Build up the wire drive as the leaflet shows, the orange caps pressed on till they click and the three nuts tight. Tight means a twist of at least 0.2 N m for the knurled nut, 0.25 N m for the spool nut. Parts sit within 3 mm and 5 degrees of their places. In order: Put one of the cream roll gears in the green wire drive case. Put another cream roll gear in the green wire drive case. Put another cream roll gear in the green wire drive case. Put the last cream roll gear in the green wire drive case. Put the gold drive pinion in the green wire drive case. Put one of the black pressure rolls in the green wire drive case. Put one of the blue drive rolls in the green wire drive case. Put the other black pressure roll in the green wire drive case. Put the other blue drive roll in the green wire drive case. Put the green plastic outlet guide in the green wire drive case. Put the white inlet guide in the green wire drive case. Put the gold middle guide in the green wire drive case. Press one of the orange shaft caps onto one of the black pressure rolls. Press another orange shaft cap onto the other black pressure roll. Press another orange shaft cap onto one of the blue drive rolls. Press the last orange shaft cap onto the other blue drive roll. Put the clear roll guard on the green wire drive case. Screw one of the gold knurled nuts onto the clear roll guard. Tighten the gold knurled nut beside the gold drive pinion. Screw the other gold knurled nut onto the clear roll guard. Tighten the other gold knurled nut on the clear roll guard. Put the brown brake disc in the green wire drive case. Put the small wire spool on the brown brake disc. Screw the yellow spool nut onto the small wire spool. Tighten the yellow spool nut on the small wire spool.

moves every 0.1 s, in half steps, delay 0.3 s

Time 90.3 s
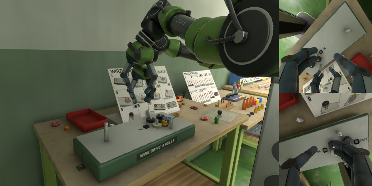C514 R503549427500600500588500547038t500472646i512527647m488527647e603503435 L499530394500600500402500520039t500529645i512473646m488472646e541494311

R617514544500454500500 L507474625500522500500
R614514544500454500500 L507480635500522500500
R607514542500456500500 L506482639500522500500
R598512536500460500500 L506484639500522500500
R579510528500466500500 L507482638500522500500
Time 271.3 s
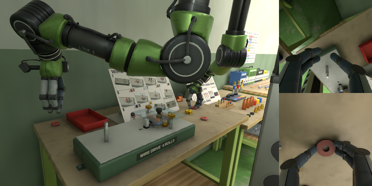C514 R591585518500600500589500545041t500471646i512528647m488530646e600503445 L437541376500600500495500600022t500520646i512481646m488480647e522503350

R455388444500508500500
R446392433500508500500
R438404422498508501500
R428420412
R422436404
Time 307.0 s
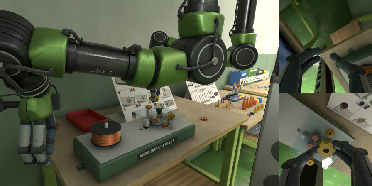C514 R514547428501600501520499598033t500475645i512524647m488525647e604503434 L448555335500600500493500600022t500520646i512481646m488480647e529503349

R408502396498460501500
R408502396498464501500
R410502398498472501500
R411504400500480500500
R416506403501482502500
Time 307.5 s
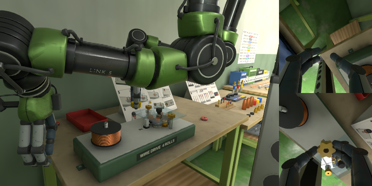C514 R494548407501600501494499600033t500475645i512524647m488525647e581502434 L448555335500600500493500600022t500520646i512481646m488480647e529503349

R427510415501482502500
R443512432500484503500
R463512455500488503500
R482506476
R494502492
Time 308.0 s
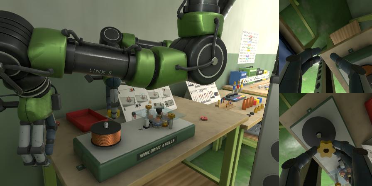C514 R476549387501600502478498598033t500475645i512524647m488525647e558493425 L448555335500600500493500600022t500520646i512481646m488480647e529503349

hold
hold
hold
hold
hold
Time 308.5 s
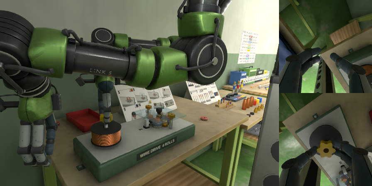C514 R472551383500600502474498597033t500475645i512524647m488525647e551490422 L448555335500600500493500600022t500520646i512481646m488480647e529503349

R503500500
R501502502
R501506502502500499500
R501510502
R501512502
R503512500
R503512500
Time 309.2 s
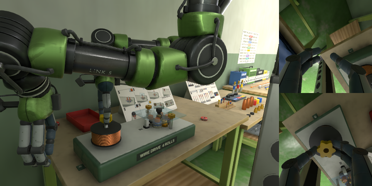C514 R472552383500600502474498597033t500475645i512524647m488525647e551489422 L448555335500600500493500600022t500520646i512481646m488480647e529503349

R503512500
hold
R503504500
hold
hold
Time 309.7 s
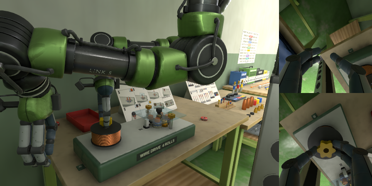C514 R472554383500600502474498597033t500475645i512524647m488525647e550489422 L448555335500600500493500600022t500520646i512481646m488480647e529503349

Rt500505499i500495499m500495499
Rt500499500i500499500m500499500
Rt500498500i500502500m500502500
Rt500497500i500503500m500503500
Rt500497500i500504500m500504500
hold
Ri500503500
Rt500499500
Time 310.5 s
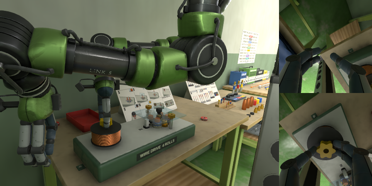C514 R472555383500600502474498597038t500472645i512526647m488527647e550489422 L448555335500600500493500600022t500520646i512481646m488480647e529503349

R514496505498500501500t500499500m500501500
R531494511496500501500
R541494524
R535496536
R508498534
R474500515
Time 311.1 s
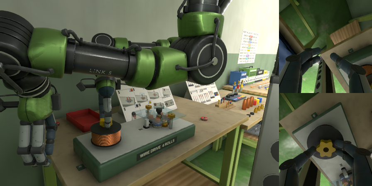C514 R473555383500600502474499597043t500470645i512530647m488530647e552490422 L448555335500600500493500600022t500520646i512481646m488480647e529503349

R441500495
R418498482t500501500
R419498466500502503500t500506500 L500500500500498500500
R448498444t500510500 L498500501
R500498444t500506500
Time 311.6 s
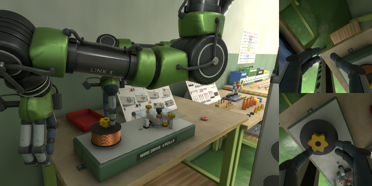C514 R474555388501600500474500597050t500463646i512530647m488530647e553491424 L448554335500600500493500600022t500520646i512481646m488480647e529503349

R554496472t500502500
R595498503t500499500
R615498523
R595500536m500493499
R542502551i500494499m500494499
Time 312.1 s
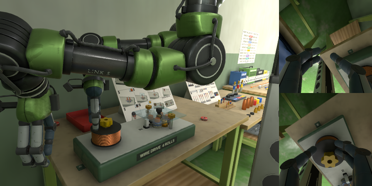C514 R466555379500600500475500597043t500470646i512530647m488530647e545485420 L447555335501600500493500600022t500520646i512481646m488480647e529503350

R480500550i500493499m500498500
R442500529i500498500
R424500503
R418498485
R423498468t500506499
